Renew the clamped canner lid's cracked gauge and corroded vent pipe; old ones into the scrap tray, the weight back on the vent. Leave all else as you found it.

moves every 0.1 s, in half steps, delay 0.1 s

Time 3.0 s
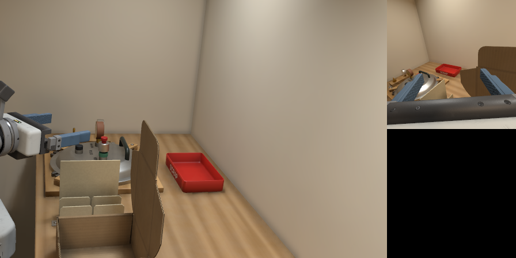C518 R444577472560507580580502440110e375525496

hold
R504500517497498503500
R509498542492498509500
R515500568488496514500
R515502584484494515500
R514506591483494517500
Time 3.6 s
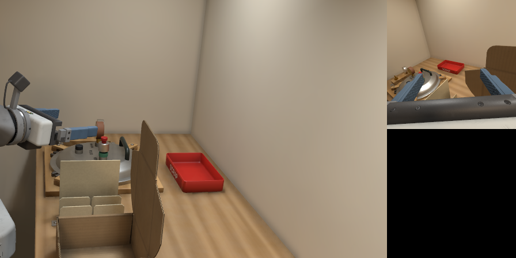C518 R447577484557517580581504442110e371523507

R511506597481494518500
R511508600480492517500
R510512599480492517500
R507514599480492517500
R504512599480492517500
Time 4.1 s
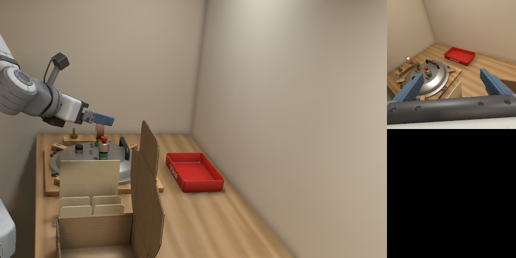C518 R449580510547540579584507446110e359523523

R504512599478492516500
R503512600478492513500
R502512599480492511500
R499510599480492511500
R499510599478490510500
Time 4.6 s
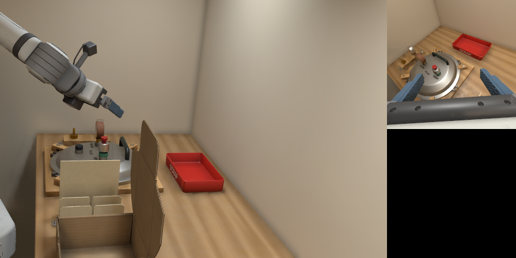C518 R450583537535559573587508451110e344525524

R496510600479490506500
R494512595480492504500
R492510591483494501500
R492508583483494498500
R489508570485494495500
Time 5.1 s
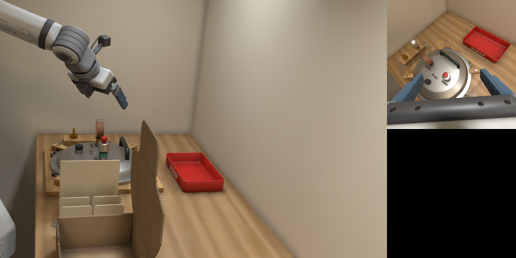C518 R447586561528572563590503456110e341526513

R492504549491496495500
R496502523
hold
hold
R499500502499498502460
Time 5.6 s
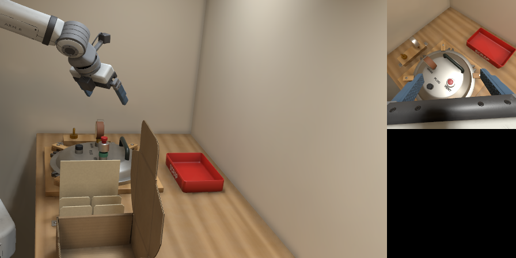C518 R446587568529574561591499457110e341526510

R495508515489490501460
R491518529479480503460
R489522538473474503460
R487522539473474503460
R487522539475474502460
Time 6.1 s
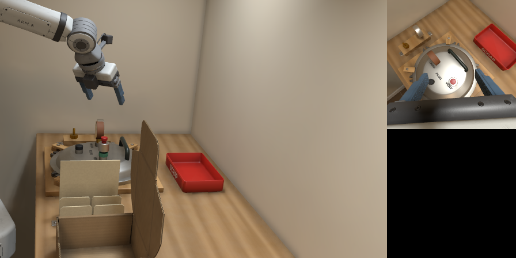C518 R444591575518584550596495474081e350524509

R487522536475474502465
R490520536473474501500
R487520536473476501500
R489520538475476502500
R488520535473474503500
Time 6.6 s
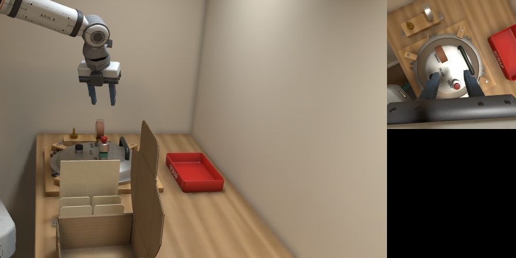C518 R440597584508595531600493498046e362523513

R490520536473474503500
R490522536475474502500
R490528536475476502500
R490538533475476502500
R489560531477478502500
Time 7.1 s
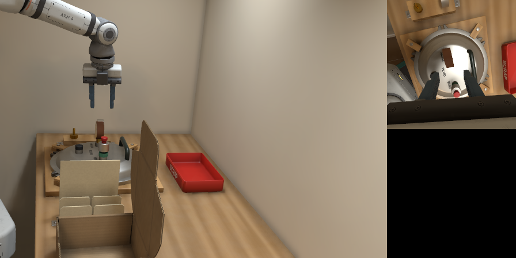C518 R437604594501600509597497522046e374523524

R492576525482482503500
R497580513490490502500
R499572504497496500500
R498556499
R500540500
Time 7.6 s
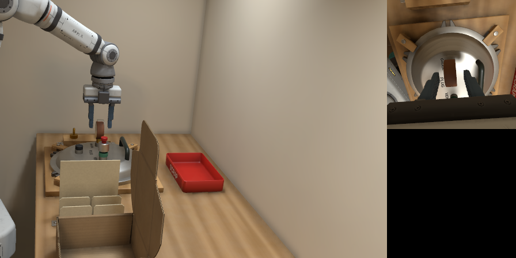C518 R436623597500600500595500531046e381526534

R500528500
R498520499
R498510499
R500504500
hold
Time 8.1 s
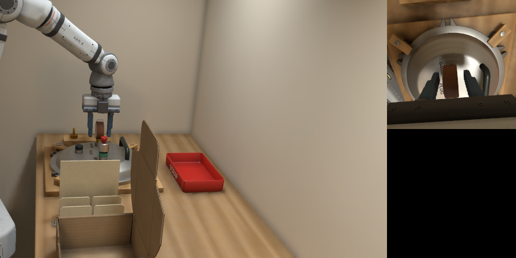C518 R436628597500600500595500530046e382526535

hold
R500500500
R500502497
hold
R500500500
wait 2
R500500500500500500460
R500500500500500500460
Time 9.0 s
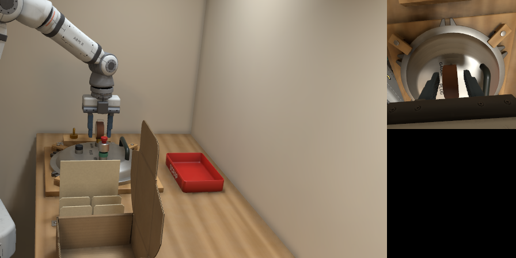C518 R436628597500600500595500530046e383526535

R500500500500500500460
R500498500500500500460
hold
hold
R500500500500492500500
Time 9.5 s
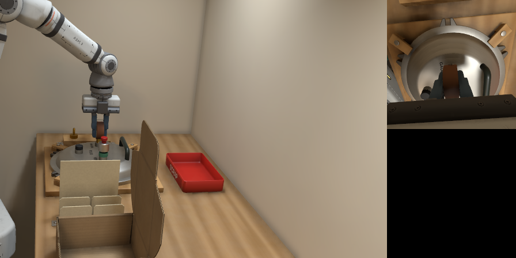C518 R436628597500600500595500530021e383526535

R500498500500456500500
R500498500500418500500
R500498500500398503500
R500498500500392503500
R500498500500392503500
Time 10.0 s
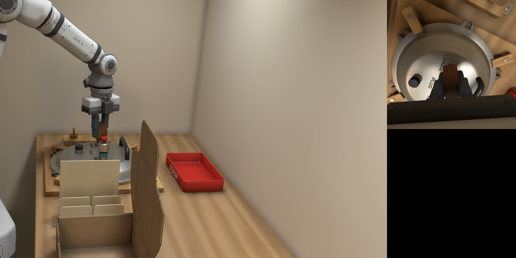C518 R436628597501600500555499584021e382526535

R500498500497392503500
R498498499497392503500
R500498497497392503500
R500498497497394503500
R500498497497394503500
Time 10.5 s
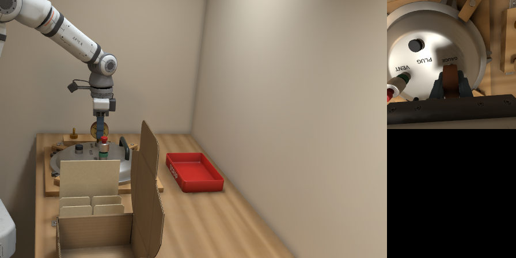C518 R436628597501600502462499592021e382526534

R500498497495392503500
R500498497495392503500
R501498496496392502500
R501498496496394502500
R501498496496394502500
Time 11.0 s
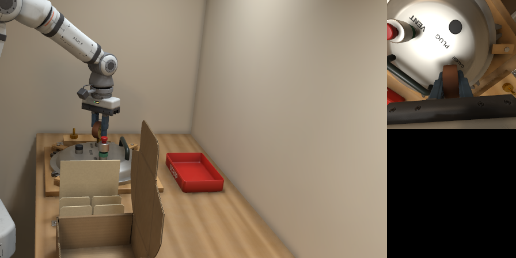C518 R436628597500600502402500521021e382526534

R501498496496392502500
R501498496494392500500
R501498496496392499500
R501498496497392500500
R503498497497394500500
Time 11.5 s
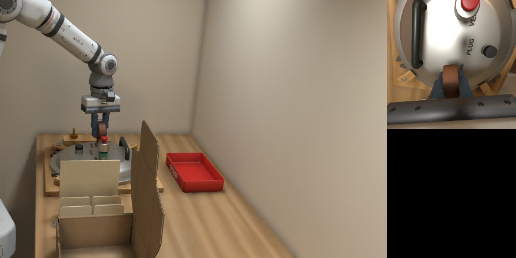C518 R436628597500600501428501431021e382526535

R503498497497394500500
R503498497497392500500
R503498497497392500500
R503498497497392500500
R503498497497394500500
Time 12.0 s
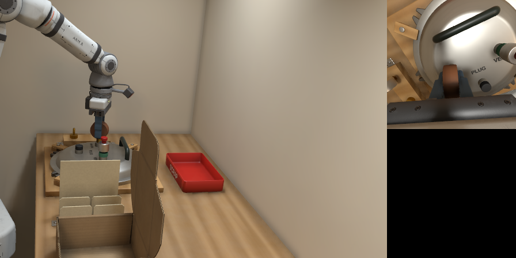C518 R436628597500600501517501401021e382526535

R504498498497400500500
R504498498497436500500
hold
R504498498497496500500
hold
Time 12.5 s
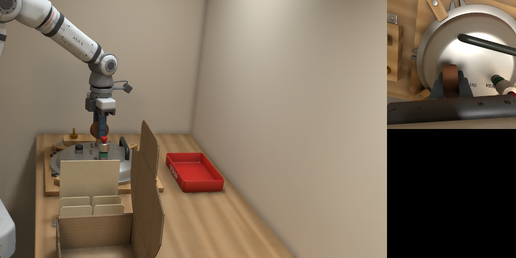C518 R436628597500600501560501420021e382526535

hold
R504498498498500499540
R504498498498502499540
R504498498497502500540
R501500498497502500540
R500500500498500499535
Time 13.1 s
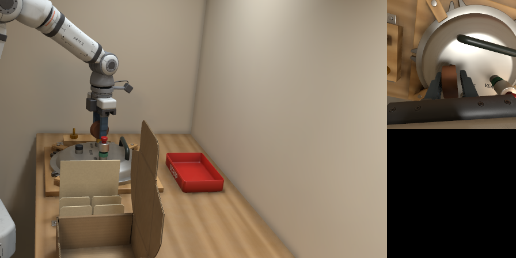C518 R436627597500600500560501420037e382526535

hold
hold
hold
R500500500500508500500
R500500500500544500500
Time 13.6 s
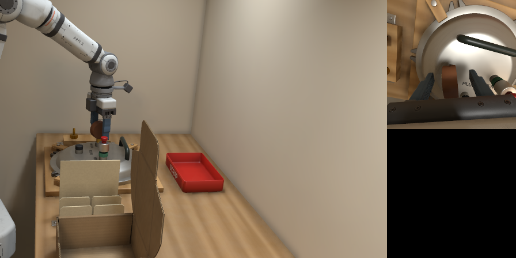C518 R436627597500600500559500419068e382526535

R500500500500584500500
R500500500500604497500
R500500500500608497500
R499500502501608498500
R500500500501608498500
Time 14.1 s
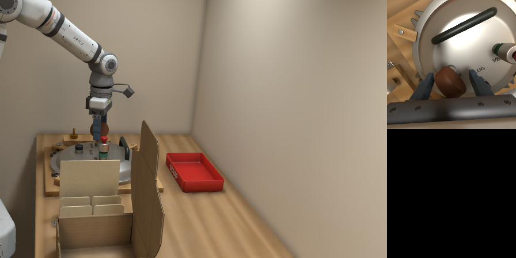C518 R436628597500600500476500403068e382526535

R500498500500608500500
R500498500500608500500
R500500500498608499500
R498500499500608497500
R499500502500608497500
